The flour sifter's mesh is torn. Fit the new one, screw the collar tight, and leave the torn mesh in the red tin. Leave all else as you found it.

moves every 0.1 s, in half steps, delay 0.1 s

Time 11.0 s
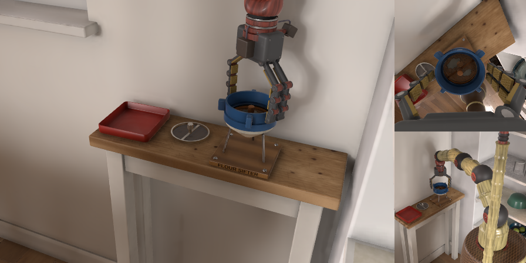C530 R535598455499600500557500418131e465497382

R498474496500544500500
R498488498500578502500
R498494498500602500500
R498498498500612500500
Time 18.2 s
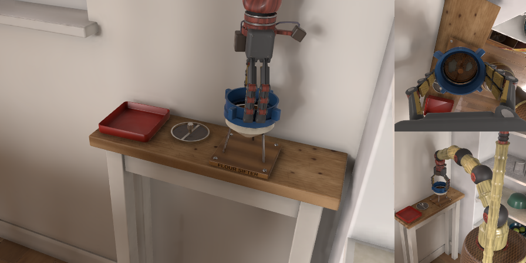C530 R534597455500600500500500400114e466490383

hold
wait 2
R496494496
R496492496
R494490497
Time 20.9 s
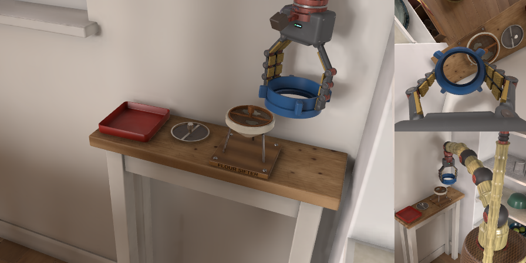C530 R556586446499600500444500583114e477496379

R544530478500604498500
R540554478500596498500
R534580481500582500500
R519600486500552500500
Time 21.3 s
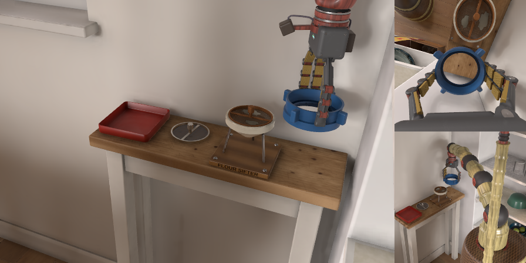C530 R566593442500600500513501599114e483508378

R505606493502524498500
R496598496
R494582497
R493560495
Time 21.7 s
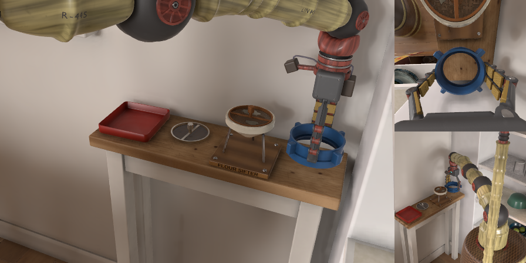C530 R569614441499600500537500593114e486525378

R493542495
R494516497e502542504
R491502495500500500500
hold
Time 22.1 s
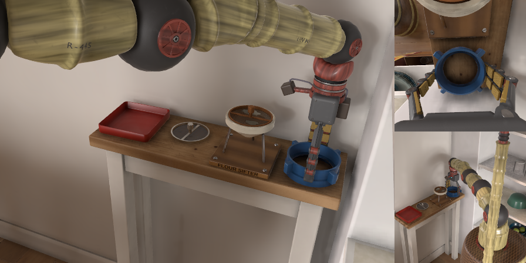C530 R570625441500600500537500593114e487533379

hold
R491496495500502500518
hold
hold
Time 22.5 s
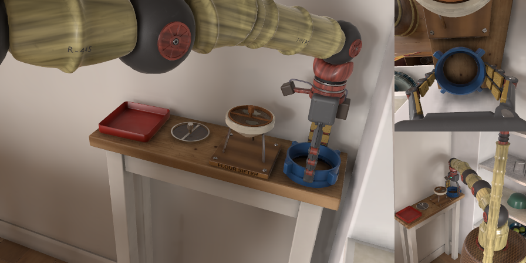C530 R570625441500600500537500593114e487534379

hold
hold
R491494493
hold
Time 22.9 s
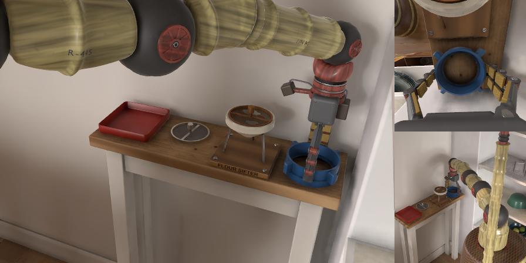C530 R570625441500600500537500593122e487535379

hold
hold
hold
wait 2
R489494493
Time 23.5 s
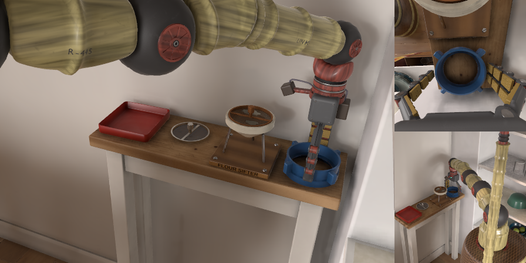C530 R570625441499600500537500593132e487535379

R487494491
hold
hold
hold
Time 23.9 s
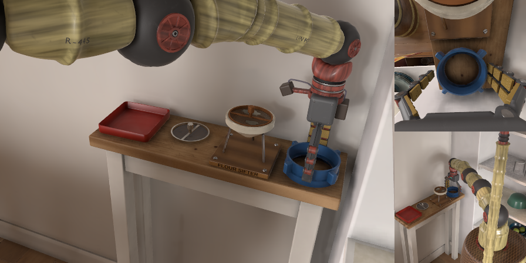C530 R569625440500600500537500593132e487532379

hold
R494468497
R494442497500494498489
R492420497501468492500
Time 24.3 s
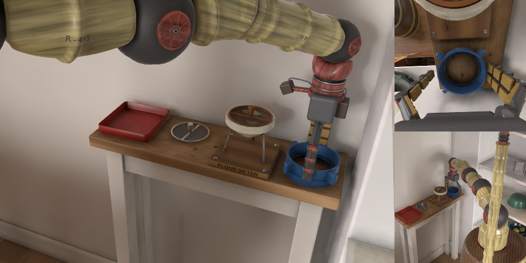C530 R569622441500600500537501593132e487531379

R487422495503438488477
R486426497503418486500
R488434499498408484465
R488442501496404480500
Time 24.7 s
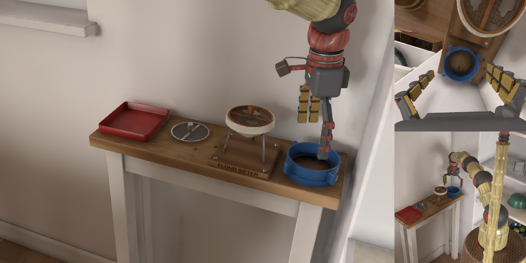C530 R567608440508600503494497600132e483509377

R488444503494404478460
R484446504490406479460
R480450502488406477460
R476454504486406477460
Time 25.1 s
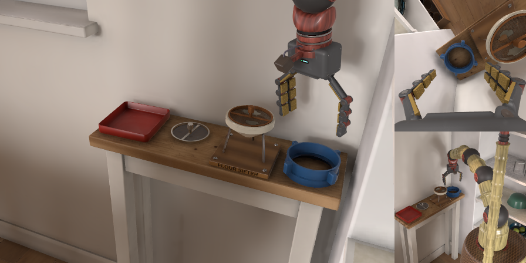C530 R565597441519598507433508574122e476493375

R472458505482406476460
R469462507479408474460
R465468507477408474461
R459474508473410474500
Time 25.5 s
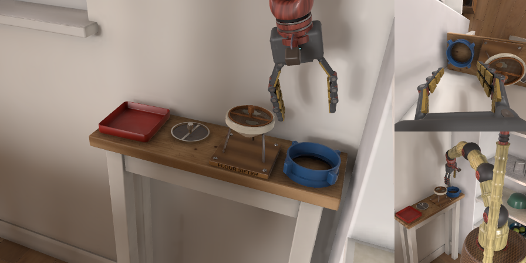C530 R560590443531595511405529515086e468480373

R453478511471410473474
R447486511469412471500
R443488513467412471486
R439494514463414469500
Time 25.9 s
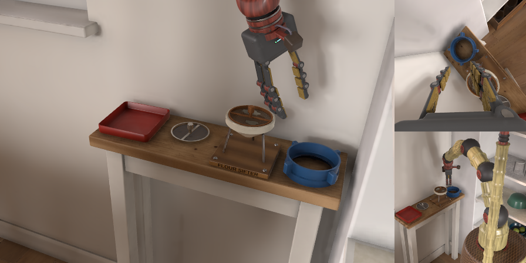C530 R551587445541590515424543451054e459471371

R437496514463414469492
R435500514459416468500
R437498514457418468493
R435498514457422466500
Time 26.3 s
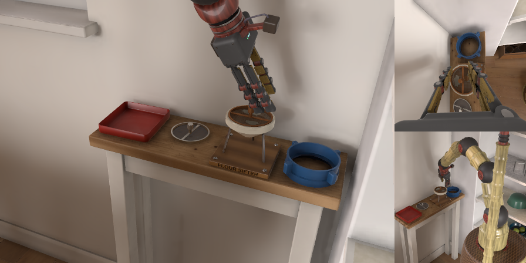C530 R538587448551584519477534409043e450466371

R439496514457426468495
R449498511461438472500
R463496508470454479500
R478498502483474488500
